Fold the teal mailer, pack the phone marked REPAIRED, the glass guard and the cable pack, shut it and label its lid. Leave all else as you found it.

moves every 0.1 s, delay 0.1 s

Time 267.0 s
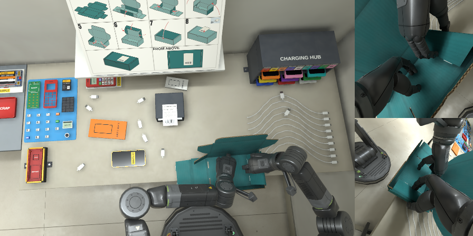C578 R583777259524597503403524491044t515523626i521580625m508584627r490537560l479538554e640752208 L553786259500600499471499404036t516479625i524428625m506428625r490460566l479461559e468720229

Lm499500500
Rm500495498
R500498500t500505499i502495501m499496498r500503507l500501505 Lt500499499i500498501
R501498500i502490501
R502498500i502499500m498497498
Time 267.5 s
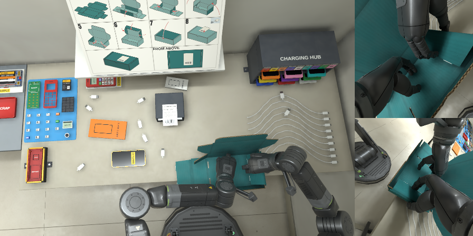C578 R584777259524597502403524491042t515524626i522579625m507583626r490538563l479538557e640752209 L553786259500600499471499404036t515479625i524427625m506428625r490460566l479461559e468720229

R502499500t501511497i500500499m499497499r500501501l500501501 Li500498501m501500500
Rt502518495i500498499m499495499r500500497l501501498 Lt499501500m501499500
Rt502519494i499493499m500492498
R499499499r500500497l501500497
Rt501515496i499493499m500492499r500500497
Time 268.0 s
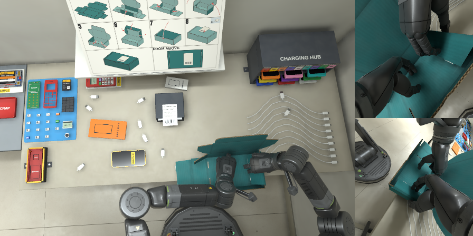C578 R585777259524597502403524492031t515531624i523576625m506578624r490540564l479539557e641751208 L553786259500600500472500404036t515478624i524428625m506428625r490460566l479461559e467721229

Rm500494499r500500497l500500498 Lt499501501
Ri500494499r500500497l500500498
Rr500500497l500500498
Rt502519494i500493499m500493499l500501498
Rt504528488i499488498m500489497r500501498l500501498 Lt499502500
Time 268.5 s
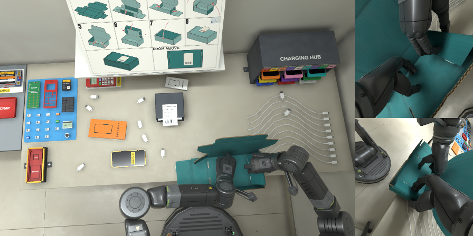C578 R585776259524597503403524492029t515531624i523574625m506576624r490540559l479539554e641751208 L553786259500600500472500404035t515478625i524427626m506428625r490460566l479461559e467720229

Rt504529488m500488497r500501498 Li500498500
Rt504531487i499486497m500487496l500501498 Lt499503500
Rr499501498
R498501500500500500500m499488497l500501499
R498501500500500501500r499501499
R499502500
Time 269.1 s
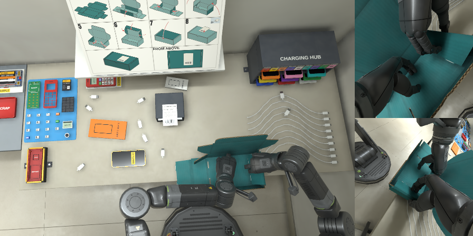C578 R585776259523597503403523492025t515533624i523572625m507573623r490541556l478541551e641751208 L553786259500600500472500404035t515478624i523427625m506428625r490460566l479461559e467720229

Rm500490498r500502499
Lt499504501
Lm499499501
hold
Li501499501
Lt499505500
Rt500499500i500507500m500504500r500499506l501500500
Rt500500499i500509500m500507500
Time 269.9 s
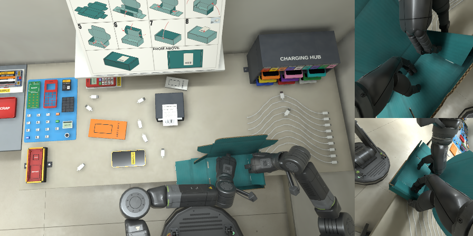C578 R585776259521598503403521492024t515533624i523571625m507573624r490543556l478541551e641752207 L553786259500600500472500404035t515478625i523428625m506428625r490460566l479461559e468720229

Rt500501500m501509500r500499506
Rt500502500i500508499m501507500r500500506 Lm500498500
Ri500499500m501502500r500499505 Lt500502500
Ri500493500m500496500r500499504
Ri500493500m499491500r500498503
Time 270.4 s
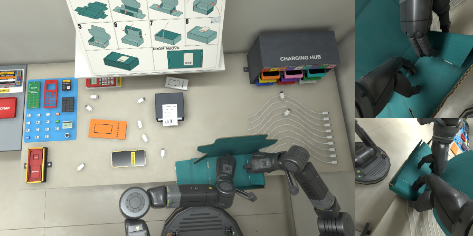C578 R585777259522597502403522492036t515531625i523582624m508582623r490542565l479541551e641752208 L552786259500600500472500404037t515480624i524428626m506428625r490460566l479461559e468720229

Ri500491500r500498503 Lt500501501
Ri500491500m499494500r500498503 Lm501497501
Ri500492500m499494500r500498503
Ri500494500r500498503 Lt500501500i501498500
Ri500497499m500497499r500498503 Li500498500
